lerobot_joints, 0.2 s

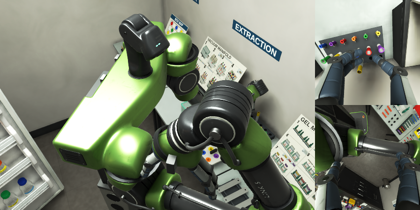R joints 14 92 124 9 104 -8, 210 -267 1637, 0 0 -100, 100 0 0, 126, tips 0 -75 146, 12 74 147, -12 74 147. L joints 50 22 71 -36 -77 -113, 384 683 934, 0 -2 -100, -42 91 -2, 22, tips 0 20 146, 12 -19 147, -12 -18 146. Torso joints 768. Base. Camera 290 -540 2148, -26 66 -71, 95 30 -7
{"right_j1.pos": 13.5, "right_j2.pos": 92.1, "right_j3.pos": 124.1, "right_j4.pos": 8.9, "right_j5.pos": 104.5, "right_j6.pos": -8.2, "right_grip.pos": 100, "right_thumb_x.pos": 0.0, "right_thumb_y.pos": -74.8, "right_thumb_z.pos": 145.6, "right_index_x.pos": 11.5, "right_index_y.pos": 73.6, "right_index_z.pos": 146.7, "right_middle_x.pos": -11.5, "right_middle_y.pos": 73.6, "right_middle_z.pos": 146.7, "left_j1.pos": 50.4, "left_j2.pos": 22.3, "left_j3.pos": 71.0, "left_j4.pos": -35.9, "left_j5.pos": -77.3, "left_j6.pos": -112.6, "left_grip.pos": 17, "left_thumb_x.pos": 0.0, "left_thumb_y.pos": 19.9, "left_thumb_z.pos": 145.5, "left_index_x.pos": 11.5, "left_index_y.pos": -19.0, "left_index_z.pos": 146.7, "left_middle_x.pos": -11.5, "left_middle_y.pos": -18.4, "left_middle_z.pos": 146.4, "t1.pos": 768.1, "forward.pos": 0.0, "left.pos": 0.0, "turn_left.pos": 0.0}

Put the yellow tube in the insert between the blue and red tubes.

{"right_j1.pos": 13.5, "right_j2.pos": 92.1, "right_j3.pos": 124.1, "right_j4.pos": 8.9, "right_j5.pos": 104.4, "right_j6.pos": -8.2, "right_grip.pos": 100, "right_thumb_x.pos": 0.0, "right_thumb_y.pos": -74.8, "right_thumb_z.pos": 145.6, "right_index_x.pos": 11.5, "right_index_y.pos": 73.6, "right_index_z.pos": 146.8, "right_middle_x.pos": -11.5, "right_middle_y.pos": 73.6, "right_middle_z.pos": 146.8, "left_j1.pos": 47.1, "left_j2.pos": 29.8, "left_j3.pos": 59.4, "left_j4.pos": -36.2, "left_j5.pos": -73.8, "left_j6.pos": -109.9, "left_grip.pos": 17, "left_thumb_x.pos": 0.0, "left_thumb_y.pos": 19.9, "left_thumb_z.pos": 145.6, "left_index_x.pos": 11.5, "left_index_y.pos": -19.1, "left_index_z.pos": 146.8, "left_middle_x.pos": -11.5, "left_middle_y.pos": -18.7, "left_middle_z.pos": 146.1, "t1.pos": 768.1, "forward.pos": 0.0, "left.pos": 0.0, "turn_left.pos": 0.0}
